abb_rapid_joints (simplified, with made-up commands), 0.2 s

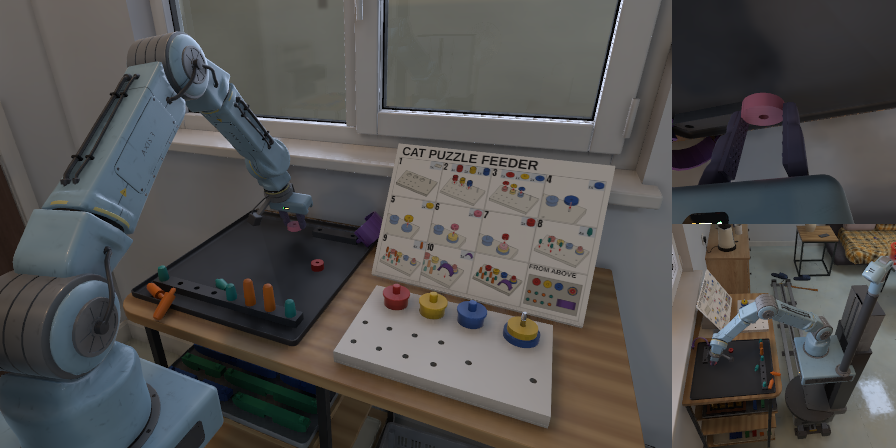R joints -14 49 -10 91 7 25 -9, 687 72 60, 32 0 -95, 1 100 0, 35. Torso joints 493. Base. Camera -156 -474 532, 81 39 -44, 42 -91 -3
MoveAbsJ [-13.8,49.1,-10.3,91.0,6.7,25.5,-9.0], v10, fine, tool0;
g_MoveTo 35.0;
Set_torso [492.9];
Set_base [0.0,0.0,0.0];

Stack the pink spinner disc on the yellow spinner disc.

MoveAbsJ [-7.9,45.3,-7.4,97.8,7.0,21.7,-12.7], v300, fine, tool0;
g_MoveTo 25.5;
Set_base [0.0,-0.1,0.0];
